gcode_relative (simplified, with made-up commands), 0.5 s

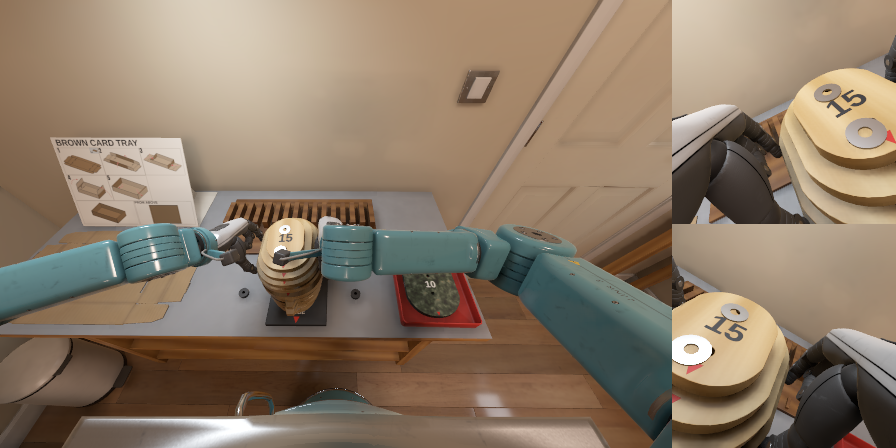R 415 34 197, 8 22 -97, 99 -9 6, 38, tips 6 11 124, 12 85 125, 6 44 73. L 418 177 190, 6 -33 -94, -100 -5 -5, 45, tips 7 -7 124, 12 -90 125, 6 -43 72. Base. Head 0 49. Camera 127 -1 621, 66 0 -75, 0 -100 0

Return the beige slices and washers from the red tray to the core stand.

T1 G91 G1 X6.3 Y-6.6 Z0.7 A4.1 B3.8 C-0.2 S37.5
T2 G91 G1 X6.1 Y-6.7 Z9.6 A4.2 B3.9 C0.1 S43.4
